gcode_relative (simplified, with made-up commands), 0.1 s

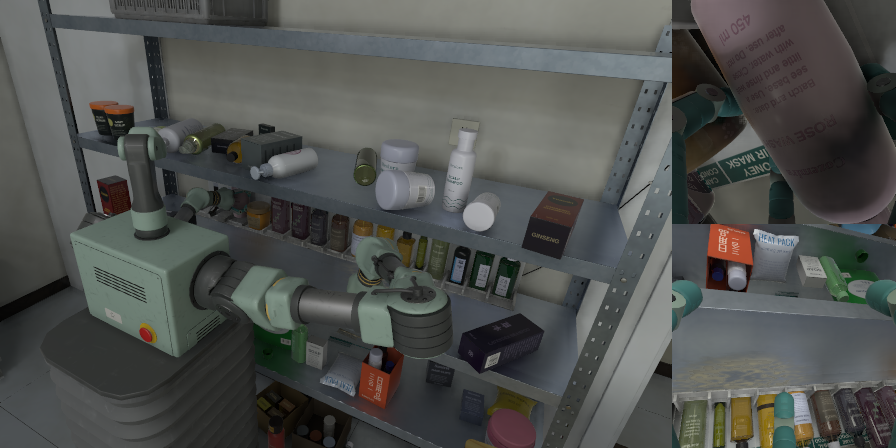R 330 -355 1099, 29 25 -92, 22 92 32, 118, tips 0 -67 147, 58 33 147, -58 34 147. L 789 387 1077, 94 -17 -30, 18 98 1, 65, tips 0 59 146, 26 -20 145, -24 -17 145. Base. Camera -478 -666 1766, 81 39 -44, 46 -89 5

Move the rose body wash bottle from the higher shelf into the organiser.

T1 G91 G1 X0.0 Y0.0 Z0.0 A0.0 B0.0 C0.0 S118.2
T2 G91 G1 X-0.2 Y-0.1 Z-1.3 A0.0 B0.0 C0.0 S50.3
